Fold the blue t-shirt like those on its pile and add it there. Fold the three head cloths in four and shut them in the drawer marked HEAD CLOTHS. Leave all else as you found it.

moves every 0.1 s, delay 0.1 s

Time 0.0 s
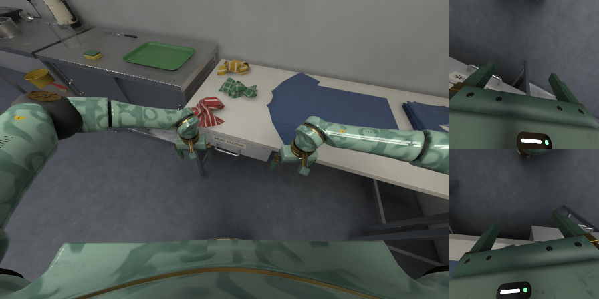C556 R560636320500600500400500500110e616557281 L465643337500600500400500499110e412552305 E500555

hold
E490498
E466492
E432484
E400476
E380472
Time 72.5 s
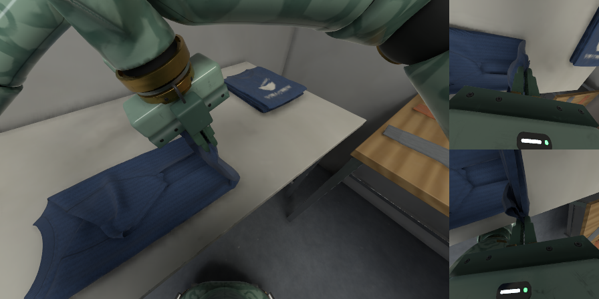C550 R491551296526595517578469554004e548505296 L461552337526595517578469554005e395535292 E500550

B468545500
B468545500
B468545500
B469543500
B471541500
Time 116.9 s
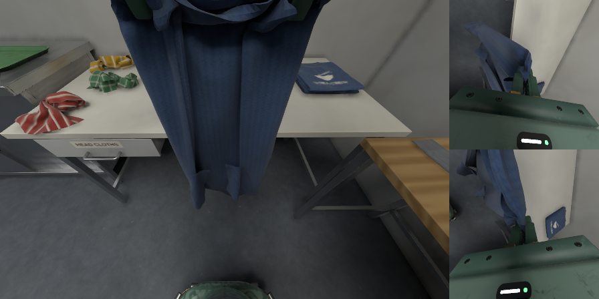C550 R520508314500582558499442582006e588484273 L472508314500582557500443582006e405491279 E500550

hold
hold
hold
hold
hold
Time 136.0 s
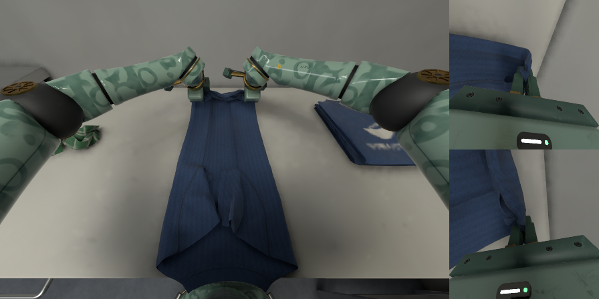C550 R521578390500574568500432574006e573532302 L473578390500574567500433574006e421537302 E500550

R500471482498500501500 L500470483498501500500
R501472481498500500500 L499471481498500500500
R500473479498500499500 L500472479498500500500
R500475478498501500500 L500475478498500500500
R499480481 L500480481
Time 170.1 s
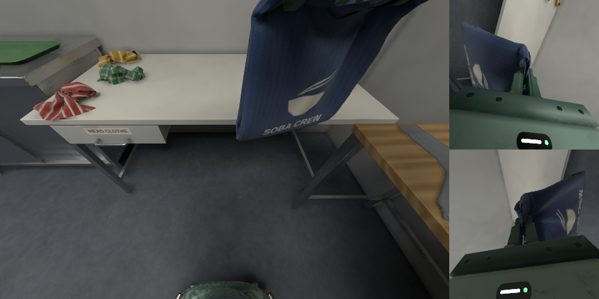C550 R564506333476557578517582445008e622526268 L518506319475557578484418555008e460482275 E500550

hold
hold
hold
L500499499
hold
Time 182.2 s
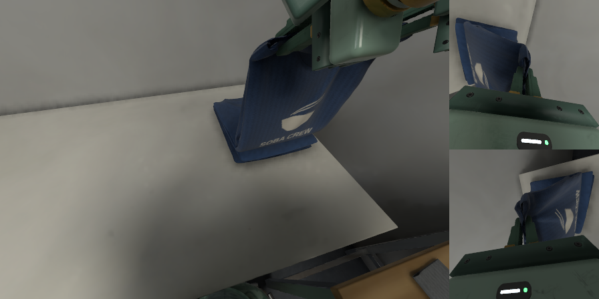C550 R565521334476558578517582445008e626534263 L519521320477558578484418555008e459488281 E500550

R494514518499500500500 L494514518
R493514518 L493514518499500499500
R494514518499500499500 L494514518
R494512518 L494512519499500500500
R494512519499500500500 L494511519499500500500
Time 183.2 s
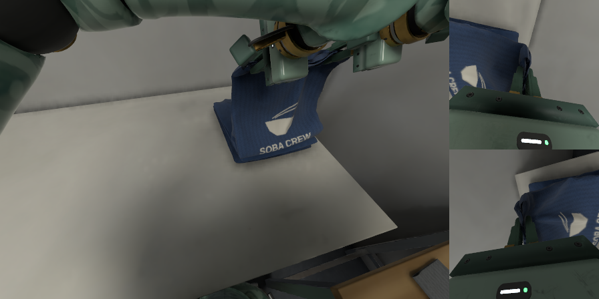C550 R558535355477561576517579441008e617542276 L512535341477561576482421559008e453505295 E500550

R494511518499500500500 L494512518499500500500
R494512518499500500500 L494513517
R494514518499500499500 L494514518499501499500
R494514518499500499500 L494514518498501499500
R494513518498500500500 L494513518498500499500
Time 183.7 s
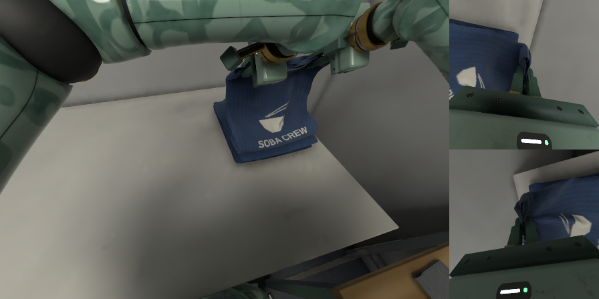C550 R555543365478563574519577440008e612545282 L509543351478563574482422560008e450514299 E500550

R494513517 L494513517498500499500
R494514517499500500500 L494514517
R495514517499500499500 L495515517499500500500
R495514517499501499500 L495515517498500500500
R495515516498501499500 L495515516498500499500
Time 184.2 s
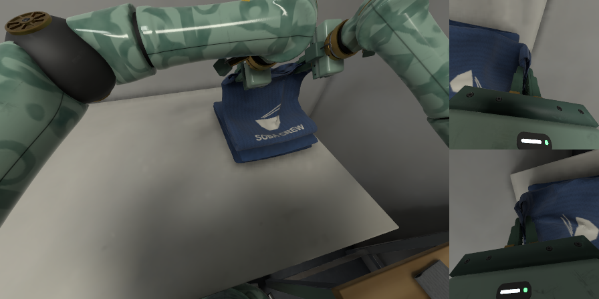C550 R552550375478566572519575437008e605548287 L506550361478566572481424563008e450521301 E500550

R494516516 L494515516
R494515516499500500500 L494516516498500499500
R495515516498500500500 L495515516
R495515516498500499500 L495515516498501499500
R495515516 L495516516498501499500
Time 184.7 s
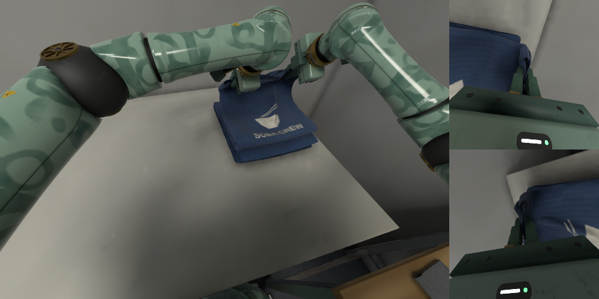C550 R549559384479568570519573434008e597551292 L503559370479568570480427565008e450528302 E500550

R494516515499500499500 L494517515498500499500
R495517515498500499500 L495517514
R496517514498500500500 L495517514498500500500
R496517513498500500500 L496518514498500499500
R496519513498501499500 L497518513498500499500
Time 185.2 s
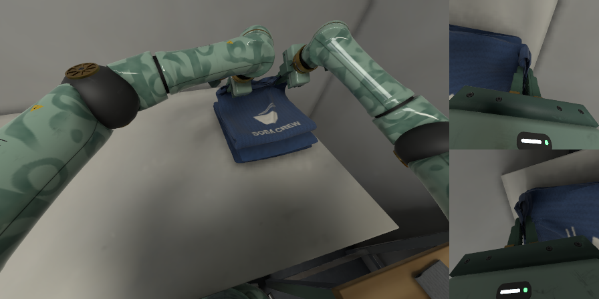C550 R547569393479571567521570432008e590553295 L501569379479571567480430568008e452534302 E500550

R496519512 L496519512498500499500
R496520510498500499500 L496520510498501499500
R497520509 L497520508498501499500
R497517507499500500500 L498517506
R499512504499500500500 L498512504499500499500
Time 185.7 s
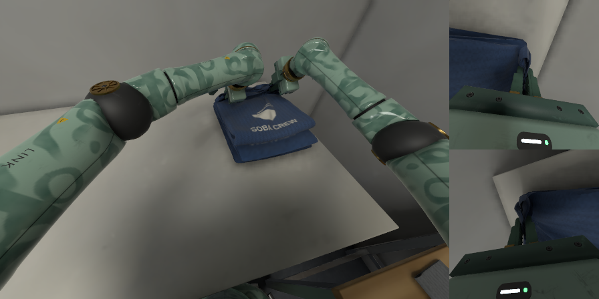C550 R545580399480574565521568430008e582555298 L499580385481574565479433571008e456540301 E500550

R500506502 L499506502
hold
hold
R500501499
R500500499 L500499499
R501495497 L501494496
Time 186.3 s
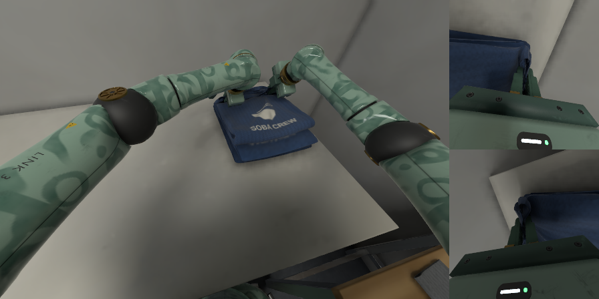C550 R545582400480574564521567429008e581555298 L499582386481574564479433571008e456540301 E500550

R502489493 L502487493501500501500
R503481489501501500500 L503479490502499501500
R504474486503501500500 L504474486502499501500e494485500
R505471484503500500500 L505472484502500501500e494483500
R505471483502500501500 L505471483502500501500e495484500
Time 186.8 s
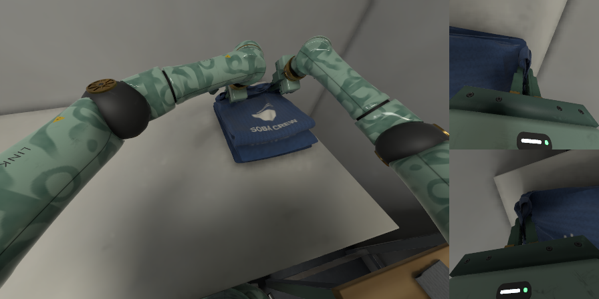C550 R546574395481572567521569431008e588553296 L500573381480572567479430569008e453535302 E500550

R505473483502500501500 L505473483502500501500e496486501
R506473482 L505474483
R506473481502500500500 L505474482502499501500
R506472480502500501500 L506473480502499501500
R506473480502500501500 L506474480502500501500
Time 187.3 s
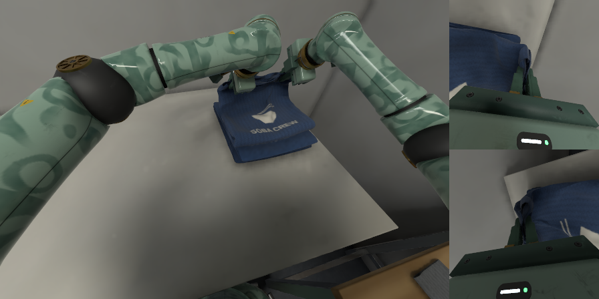C550 R549560386480569570520572434008e597550292 L503559372479569570480427566008e451527302 E500550

R506474480502499501500 L506474480502500501500
R505474480502499500500 L505475480
R506474479502500500500 L506475480502500500500
R506474479502500501500 L506475479502500501500
R506475479502500501500 L506475479502500501500
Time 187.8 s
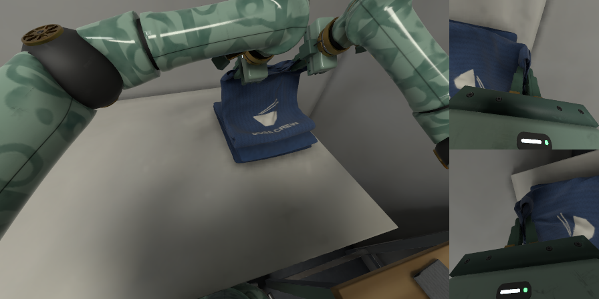C550 R552546375479566572519575437008e605546287 L506546361478566572481425563008e450519300 E500550

R506475479502500501500 L506476479502500501500
R506474479502500501500 L506476479502500501500
R506474479502500501500 L506475479502499501500
R506474479502500500500 L506474479502499501500
R506475479502500500500 L506475480502500501500
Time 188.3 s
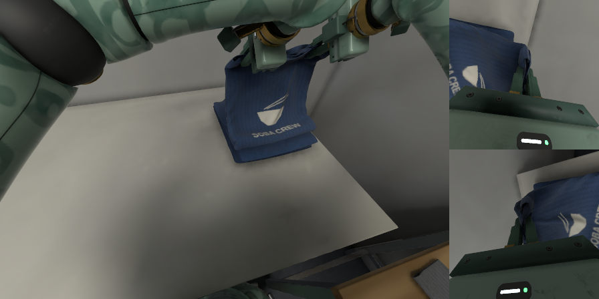C550 R555534365478563575518578440008e611540283 L510533350477563574482422560008e453508296 E500550

R506475479502500501500 L506475480503500500500
R507476479502500501500 L506476479503500500500
R506476478502499501500 L506477477502500501500
R506477477503500501500 L506478477502500501500
R507479476503500501500 L507479476503500501500
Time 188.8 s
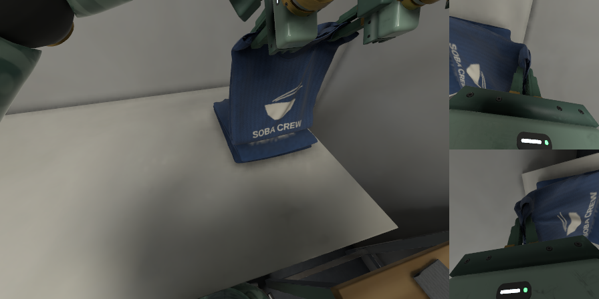C550 R559521353477559577517581443008e616534277 L513521339476559577483419557008e455497289 E500550

R508482474 L508482474503500501500
R508485472502500500500 L508484472502500501500
R508486471 L508486472
R508488471501500501500 L508488471501500500500
R509489471501500501500 L508490470502500501500
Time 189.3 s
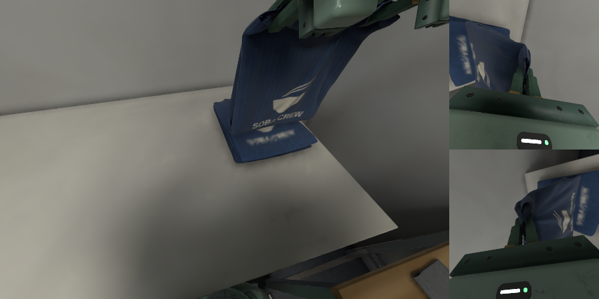C550 R563513339477556580516583446008e623530268 L517512325476556579484417554008e459486280 E500550

R509491471 L509491470
R509492470501499500500 L509492470e510487480
R508493471 L508494471501500500500e510489481
R507495476501500500500 L507496476e508491484
R505497482 L505497482
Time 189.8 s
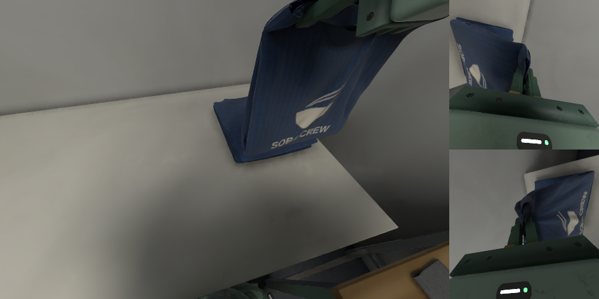C550 R568509324476554581516584448008e629529257 L522508310476554581484416552008e464479269 E500550

R502499491 L502498491
R500500497 L500499497
L499500500501500500500
hold
L500499499
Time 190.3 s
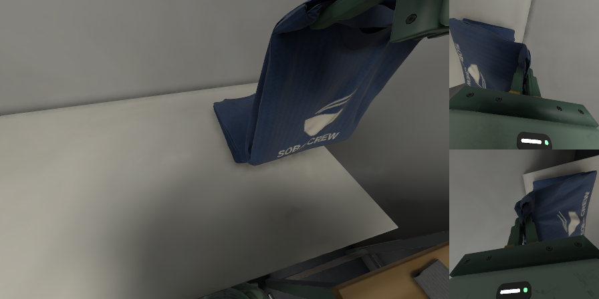C550 R569509320477554581516584448008e629529255 L523508307476553581484415551008e464478267 E500550

hold
R500499500501500501500
hold
hold
hold
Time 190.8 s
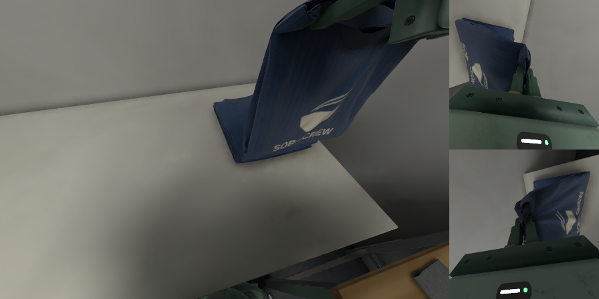C550 R569509320476554581515584449008e630529255 L523508307476553581484415551008e464478267 E500550

hold
hold
hold
hold
hold
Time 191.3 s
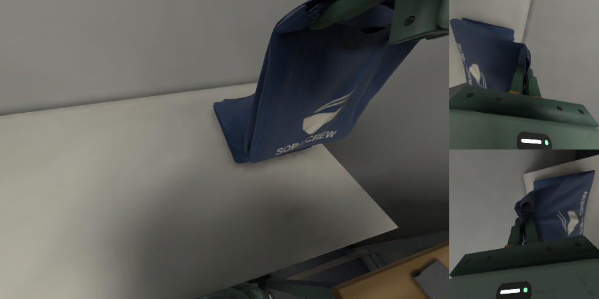C550 R569509320476554581515584449008e630529255 L523508307476553581484415551008e464478267 E500550

hold
hold
hold
R501501495 L501502495
R502504490 L502505490
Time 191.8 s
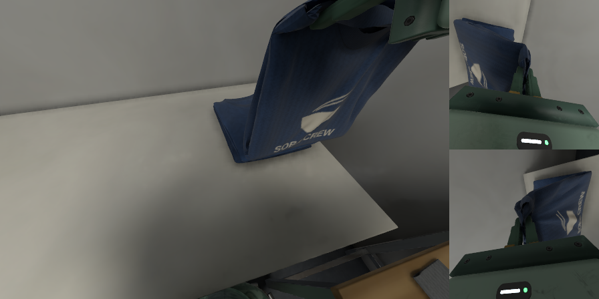C550 R569509320476554581515584449008e630529254 L523508306476553581484415551008e465478267 E500550

R504508484 L504508484501500501500
R505511482 L505512482
R504516484 L504517484
R503519489 L502520489
R501522494 L501522494e505506505
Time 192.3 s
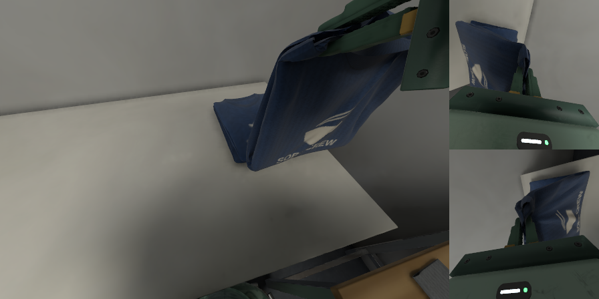C550 R571515313476553581515585449008e634532242 L525515299475553581485415550008e468477263 E500550

R500523497 L500524497499500500500
R500524500499500500500 L500524500e503510512
R500524501 L499524501499500499500e503510512
R498522506499499499500 L498522506498500499500e500511514
R496519512498499499500 L496519512
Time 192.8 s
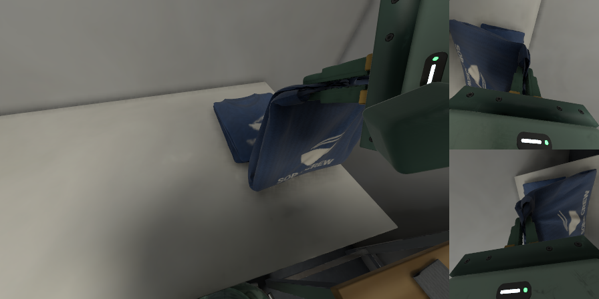C550 R571528313476554581516584448008e635533232 L525528299476554580484416552008e470482269 E500550

R494516517 L494515518499500500500
R493513519499501500500 L493513520499500500500
R493511519 L493511519
R494511520499500500500 L494512519499500500500
R494512520 L494512519499500499500
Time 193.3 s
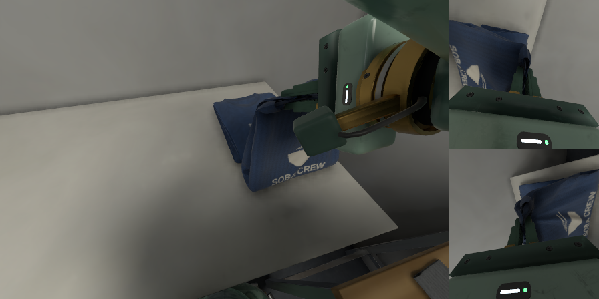C550 R568536322477557579516582446008e634536243 L522536308476556579484417554008e466488278 E500550

R494513519499500499500 L493512520499500499500e491516519
R493512519 L493513519
R493512519499500500500 L494513519499500500500
R494512519499500500500 L494512519498500500500
R494511520499500499500 L493511520
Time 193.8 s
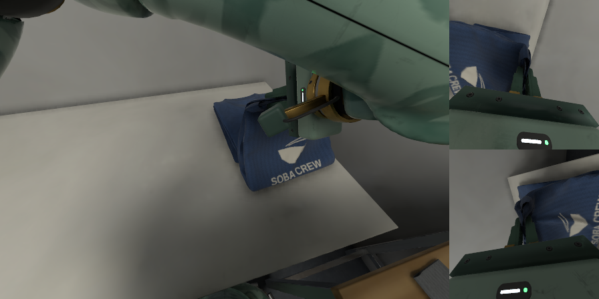C550 R565543333477559577517581443008e631540253 L519543319476559577483419556008e462496287 E500550

R493511520499501499500 L493511521499500499500
R493511520499501500500e491504518 L494511520499500499500
R494511520499500500500 L494511520499501499500
R494510519499500499500 L493511520499501499500e488520514
R493510519499500499500 L493511520498500500500e490520513
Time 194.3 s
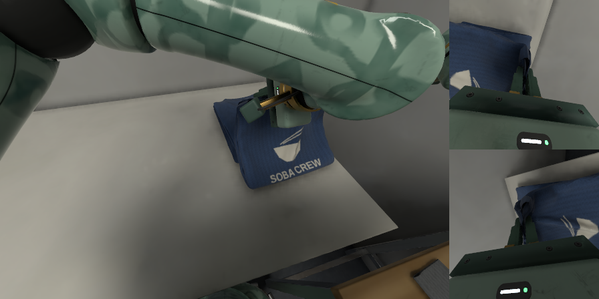C550 R561550345478562576518579441008e626544263 L515550331477561576482421559008e456506294 E500550

R493511520499500500500 L493511520e491519510
R494511520498500500500 L494511520499500499500
R494510520 L494510520499500499500
R493510519499500499500 L493510519498500499500
R493511519 L494511520
